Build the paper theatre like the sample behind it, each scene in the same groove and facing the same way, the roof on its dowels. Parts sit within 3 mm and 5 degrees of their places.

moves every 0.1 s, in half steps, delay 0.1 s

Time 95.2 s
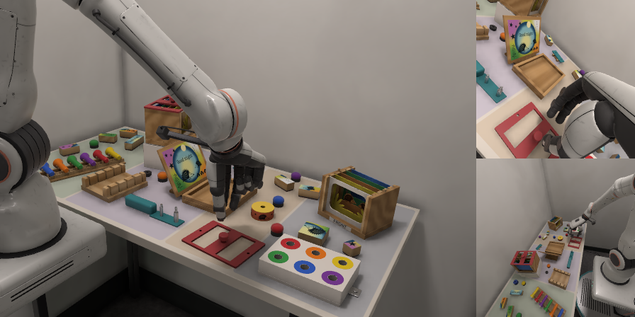C523 R501623465501600501530499596032t521540676i534593678m509593678r486557594l470555585e416495437

R500518500
hold
hold
hold
hold
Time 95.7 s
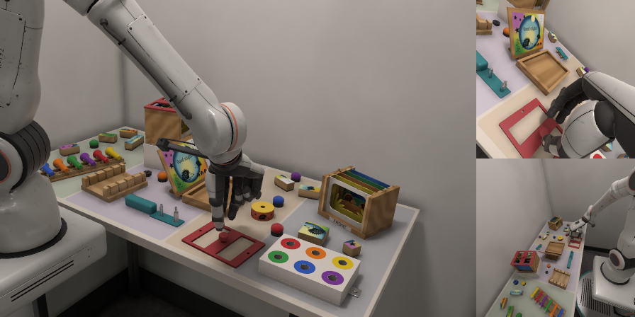C523 R501628465500600500529500596032t521540676i534593678m509593678r486557594l470555585e420496437

hold
R500500500
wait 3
R503510499498500499500
R505522499
R503538499
R501546498
R498538499
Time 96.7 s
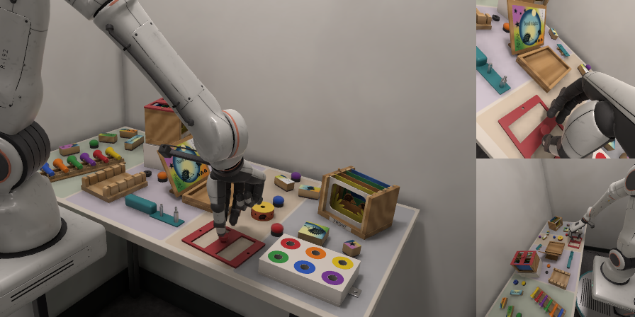C523 R502633465500600500529500596032t521540676i534593678m509593678r486557594l470555585e424497437

R498528499
R498514499
hold
hold
Rt500502500i500497500m500497500
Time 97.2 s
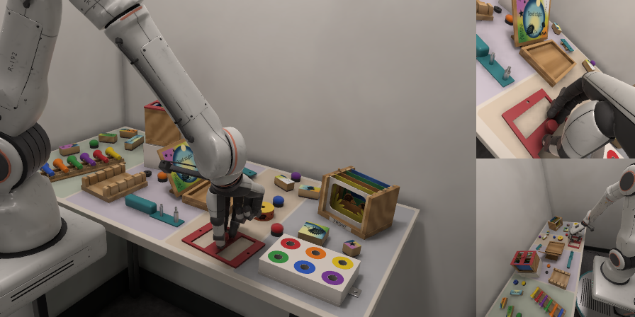C523 R502640465500600500529500596032t521540676i534593678m509593678r486557594l470555585e429499436

Rt500504500i500495500m500495500
R499500502t500504500i500495500m500495500
Rt500504500i500495500m500495500
Rt500503500i500495500m500495500
Rt500503500i500495500m500495500
